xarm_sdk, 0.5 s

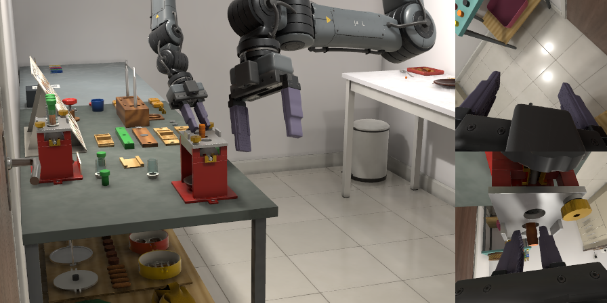R 259 -177 178, 1 71 -71, -100 2 0, 27. L 527 493 329, 18 44 -88, 29 -88 -38, 94. Base. Camera 1136 1326 593, -52 -81 -27, -84 54 0
right.set_servo_cartesian([258.9, -177.1, 178.3, -179.7, 45.1, -90.8])
right.set_gripper_position(242)
left.set_servo_cartesian([527.3, 492.9, 328.5, -157.0, -16.5, 11.6])
left.set_gripper_position(850)
base.move(0.0, 0.0, 0.0)

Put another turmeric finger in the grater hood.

right.set_servo_cartesian([250.1, -187.3, 226.1, -155.7, 37.2, -55.5])
right.set_gripper_position(287)
left.set_servo_cartesian([527.3, 492.8, 328.6, -157.0, -16.5, 11.6])
base.move(0.0, -0.1, 0.0)
